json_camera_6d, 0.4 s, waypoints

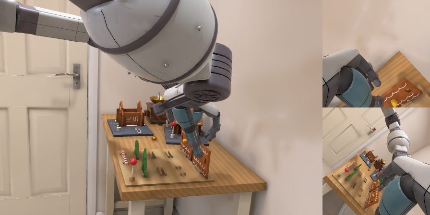R 58 59 748, 17 78 61, -35 -53 77, 119, tips 21 -14 152, 30 130 154, 6 130 155. L 151 103 1106, -4 90 43, -97 7 -22, 23, tips 21 -36 153, 30 -79 155, 6 -79 154. Base. Camera 480, 6 -97 -22
{"right": {"position": [0.058, 0.059, 0.748], "rotation": [-0.923, 0.340, -0.182, -0.347, -0.528, 0.775], "gripper": 0.119, "thumb": [0.021, -0.014, 0.152], "index": [0.030, 0.130, 0.154], "middle": [0.006, 0.130, 0.155]}, "left": {"position": [0.151, 0.103, 1.106], "rotation": [0.231, 0.430, -0.873, -0.972, 0.069, -0.223], "gripper": 0.023, "thumb": [0.021, -0.036, 0.153], "index": [0.030, -0.079, 0.155], "middle": [0.006, -0.079, 0.154]}, "base": [0.000, 0.000, 0.000]}

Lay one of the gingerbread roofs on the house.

{"right": {"position": [0.058, 0.059, 0.748], "rotation": [-0.923, 0.340, -0.182, -0.347, -0.529, 0.775], "gripper": 0.119, "thumb": [0.021, -0.014, 0.152], "index": [0.030, 0.130, 0.154], "middle": [0.006, 0.130, 0.155]}, "left": {"position": [0.146, 0.137, 1.112], "rotation": [0.229, 0.426, -0.875, -0.973, 0.078, -0.217], "gripper": 0.022, "thumb": [0.021, -0.036, 0.153], "index": [0.030, -0.079, 0.155], "middle": [0.006, -0.079, 0.154]}, "base": [0.000, 0.000, 0.000]}
